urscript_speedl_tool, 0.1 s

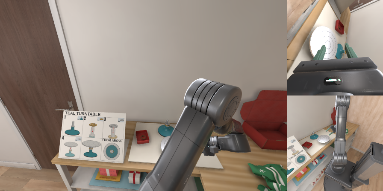R 255 507 470, -73 49 48, -24 -84 49, 64. Base. Camera 1554, 0 41 91, 100 0 0

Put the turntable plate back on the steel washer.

speedl(in_tool([0.029, -0.111, -0.048, -0.53, -0.42, -0.15]), a=5)
rq_move(107)
set_base([0.000, 0.000, 0.00])
